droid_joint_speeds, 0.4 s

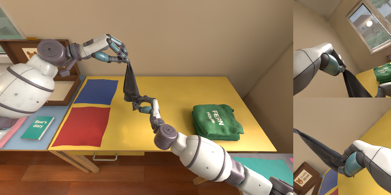R joints 44 36 -58 120 146 44 -28, 641 54 898, 49 85 -19, 86 -50 1, 11, tips 22 41 153, 30 74 154, 6 72 154. L joints 60 48 -27 112 118 -44 -47, 679 97 1142, 24 -73 -64, -20 61 -77, 0, tips 18 -54 152, 31 -62 155, 5 -60 153. Torso joints 465. Base. Head 0 48. Camera 203 0 1422, 67 0 -74, 0 -100 0

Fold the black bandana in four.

[0.01, 0.00, 0.00, -0.01, 0.01, -0.01, 0.00, 1.00, -0.002, 0.013, 0.000, 0.000, -0.016, 0.000, 0.000, -0.016, 0.000, 0.00, 0.00, 0.00, 0.00, 0.00, 0.00, 0.00, 1.00, 0.000, 0.000, 0.000, 0.000, 0.000, 0.000, 0.000, 0.000, 0.000, 0.000, 0.000, 0.000, 0.000, 0.00, 0.00]
